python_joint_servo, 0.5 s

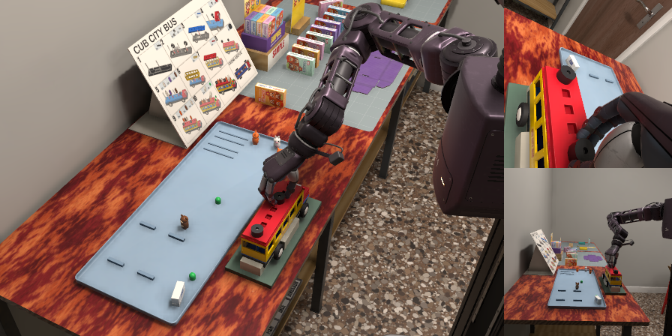R joints 70 62 -102 132 29 -54 63, 397 -132 120, 0 0 -100, 89 46 0, 20, tips 12 22 104, 20 55 105, 5 55 105, -9 36 47, -18 35 43. Torso joints 709. Base. Camera 370 767 987, 7 -75 -66, -100 -10 0
arm.servo_j([1.229, 1.077, -1.785, 2.310, 0.505, -0.938, 1.097])
arm.gripper.move(0.020)
arm.move_thumb(0.012, 0.022, 0.104)
arm.move_index(0.020, 0.055, 0.105)
arm.move_middle(0.005, 0.055, 0.105)
arm.move_ring(-0.009, 0.036, 0.047)
arm.move_little(-0.018, 0.035, 0.043)
torso.move(0.709)
base.move(0.000, 0.000, 0.000)

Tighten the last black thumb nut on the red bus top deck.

arm.servo_j([1.161, 0.958, -1.744, 2.367, 0.377, -1.363, 1.585])
arm.gripper.move(0.005)
arm.move_thumb(0.013, 0.031, 0.102)
arm.move_index(0.019, 0.050, 0.104)
arm.move_middle(0.005, 0.051, 0.104)
